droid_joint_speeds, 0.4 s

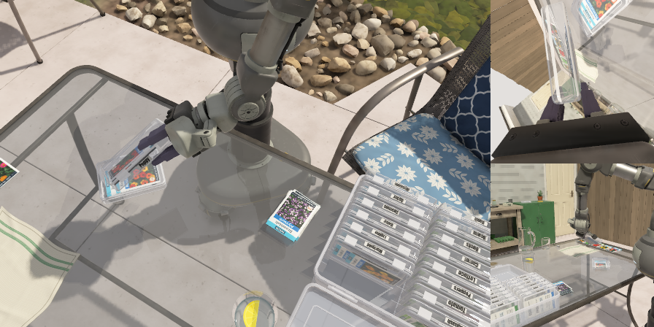R joints -2 62 -24 113 87 -39 -71, 424 -333 248, -2 -88 -48, 45 42 -79, 33. Torso joints 244. Camera 920 -267 905, -53 14 -84, 26 97 0

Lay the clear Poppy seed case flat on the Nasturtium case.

[0.26, 0.53, 0.04, -0.51, 0.60, -0.43, -0.24, 0.75, 0.000]
